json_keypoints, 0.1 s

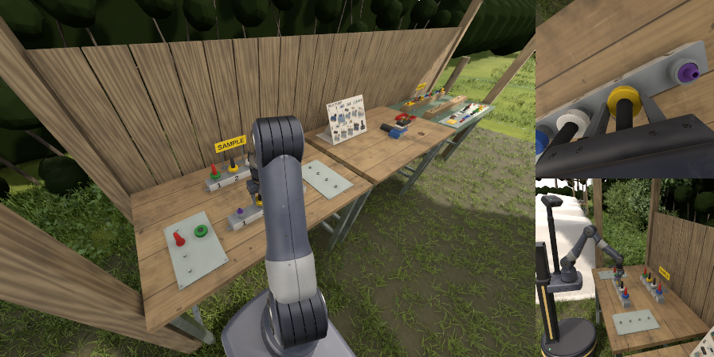R 499 -171 944, 0 0 -100, 16 99 0, 55. Base. Camera 11 107 1579, 62 -41 -67, -55 -84 0
{"arm": {"points": [498.9, -171.2, 1064.0, 492.8, -208.2, 944.0, 505.0, -134.2, 943.9]}, "base": [0.0, 0.0, 0.000]}

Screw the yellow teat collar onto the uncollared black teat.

{"arm": {"points": [498.2, -171.2, 1062.6, 497.9, -216.3, 942.6, 498.4, -126.2, 942.6]}, "base": [0.0, -0.1, 0.000]}
